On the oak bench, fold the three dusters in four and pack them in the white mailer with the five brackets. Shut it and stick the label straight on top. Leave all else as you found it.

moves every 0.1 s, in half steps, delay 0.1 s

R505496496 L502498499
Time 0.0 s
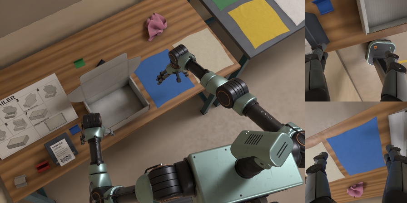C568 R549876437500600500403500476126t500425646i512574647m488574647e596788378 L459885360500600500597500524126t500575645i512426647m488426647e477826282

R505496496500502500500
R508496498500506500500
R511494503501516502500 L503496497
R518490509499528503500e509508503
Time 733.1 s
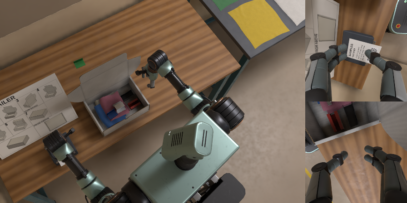C568 R518883436485599504470492595037t500472646i512526647m488526647e580843377 L420878352494597523566521428041t500529646i512471647m488471647e475845282

R579500541496530501500t500506500i500495500m500495500
R574498541496534501500t500502500i500499500m500499500
R572498540497536503500t500506498i500496499m500496499
R569498538497534503500t500501500i500497500m500498500
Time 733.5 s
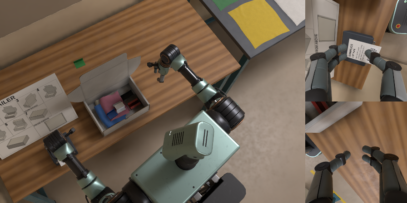C568 R533883445485599504492495600026t500479646i512522647m488521647e595838385 L421878352494597523566521428041t500529646i512471647m488471647e475845282

R571498538496536501500t500505498i500496499m500496499
R571498538496536501500t500509497i500493498m500493498
R570500540499536503500t500499500i500500501m500500501
R570500540499534503500t500496502i500502501m500502501
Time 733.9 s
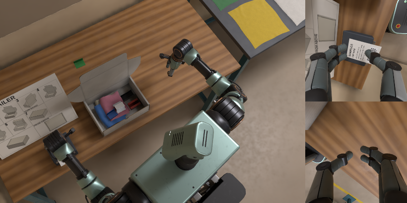C568 R548883454485599506518497598013t500486643i512516645m488516645e609830391 L421878352494597523566521428041t500529646i512471647m488471647e475845282

R570500540499536503500
R567500539498534501500t500497501
R561500537498532501500
R552500531499528503500
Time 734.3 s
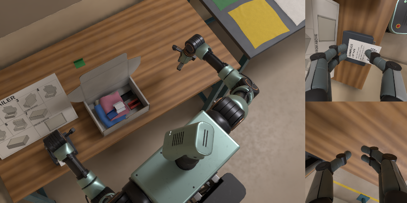C568 R562884462485599508542499591022t500480646i512519647m488519647e620822395 L421878352494597523566521428041t500529646i512471647m488471647e475845282

R537500522499520503500
R521498512498510501500
R510498505500504500500
hold
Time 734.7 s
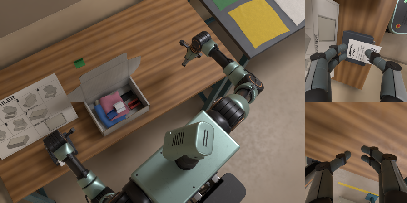C568 R569884467485599508553501585023t500480646i512519647m488519647e623817397 L421878352494597522566521428041t500529646i512471647m488471647e475845282

hold
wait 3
R498496494
hold
hold
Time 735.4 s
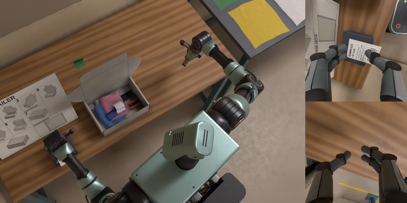C568 R569885467485598509553501585023t500480646i512519647m488519647e623817397 L421878352494597522566521428041t500529646i512471647m488471647e475845282

hold
B500499502
B501495508
B501490518
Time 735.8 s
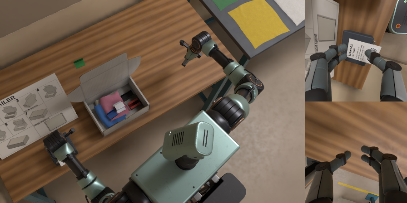C568 R568884467485598509553500585023t500480646i512519647m488519647e623817398 L421878351494597523566521428041t500529646i512471647m488471647e476845282

B502485527
R500500500 B503480537
B505475544
B506470554
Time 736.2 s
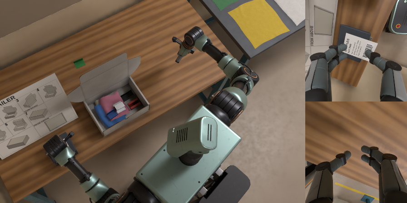C568 R558884473484598508545500589023t500480646i512519647m488519647e619817406 L420878345492597522572521434041t500529646i512471647m488471647e480845281

B506467560
B507463567
B508460572
B508457577
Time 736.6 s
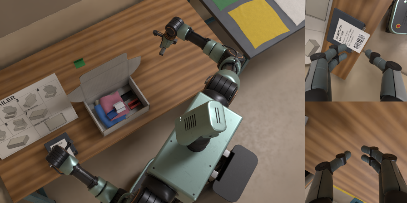C568 R534884484483598505529500596023t500480646i512519647m488519647e607817428 L422878333488597520583521448041t500529646i512471647m488471647e492845281

B509456581
B510455583
B510453585
B509453584
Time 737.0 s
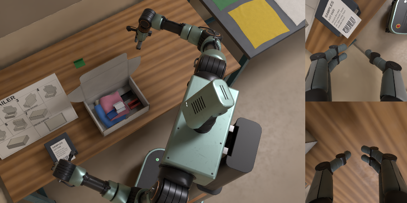C568 R501884491483598500505501600023t500480646i512519647m488519647e585817453 L427878318484597517593521469041t500529646i512471647m488471647e507845283

B510453585
B510455582
B509458577
B508460574
